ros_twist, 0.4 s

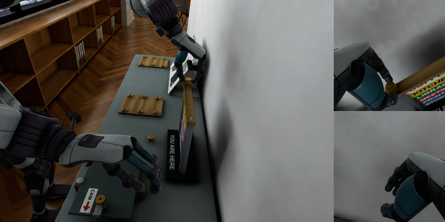R 579 -624 274, 59 -27 -76, 69 -32 65, 29, tips 21 33 153, 30 83 154, 6 83 155. L 778 -207 306, 0 0 -100, -98 19 0, 12, tips 21 -35 153, 24 -79 155, 9 -55 88. Base. Camera 554 -896 663, 17 79 -58, 98 -16 7

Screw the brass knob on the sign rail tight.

right_twist: {linear: {x: 0.000, y: 0.000, z: 0.000}, angular: {x: 0.00, y: 0.00, z: 0.00}}
right_gripper: {position: 0.029}
right_thumb: {thumb_x: 0.000, thumb_y: 0.000, thumb_z: 0.000}
right_index: {index_x: 0.000, index_y: 0.000, index_z: 0.000}
right_middle: {middle_x: 0.000, middle_y: 0.000, middle_z: 0.000}
left_twist: {linear: {x: 0.000, y: 0.000, z: 0.000}, angular: {x: 0.00, y: 0.00, z: 0.00}}
left_gripper: {position: 0.000}
left_thumb: {thumb_x: -0.007, thumb_y: -0.015, thumb_z: -0.003}
left_index: {index_x: 0.006, index_y: 0.018, index_z: -0.005}
left_middle: {middle_x: 0.000, middle_y: 0.000, middle_z: 0.000}
cmd_vel: {linear: {x: 0.000, y: 0.000}, angular: {z: 0.000}}
